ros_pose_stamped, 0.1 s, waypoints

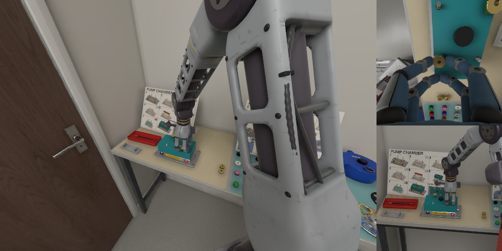R 755 32 100, 0 0 -100, 78 -63 0, 19, tips 19 -17 146, 18 18 146, -18 7 142, -18 -5 143. Base. Head -18 33. Camera 296 162 541, 80 -26 -54, -31 -95 0
pose: {position: {x: 0.7547, y: 0.0322, z: 0.1001}, orientation: {x: 0.903, y: 0.430, z: 0.000, w: 0.001}}
gripper: {position: 0.0192}
thumb: {thumb_x: 0.0187, thumb_y: -0.0171, thumb_z: 0.1465}
index: {index_x: 0.0184, index_y: 0.0180, index_z: 0.1465}
middle: {middle_x: -0.0184, middle_y: 0.0066, middle_z: 0.1423}
ring: {ring_x: -0.0184, ring_y: -0.0051, ring_z: 0.1425}
base: {forward: 0.0000, left: 0.0000, turn_left: 0.000}
head: {pan: -0.319, tilt: 0.574}

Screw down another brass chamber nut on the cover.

pose: {position: {x: 0.7503, y: 0.0390, z: 0.1007}, orientation: {x: 0.982, y: 0.190, z: 0.000, w: 0.001}}
gripper: {position: 0.0049}
thumb: {thumb_x: 0.0187, thumb_y: -0.0067, thumb_z: 0.1425}
index: {index_x: 0.0184, index_y: 0.0029, index_z: 0.1409}
middle: {middle_x: -0.0184, middle_y: 0.0046, middle_z: 0.1418}
ring: {ring_x: -0.0184, ring_y: -0.0031, ring_z: 0.1415}
base: {forward: -0.0001, left: -0.0004, turn_left: 0.000}
head: {pan: -0.316, tilt: 0.574}
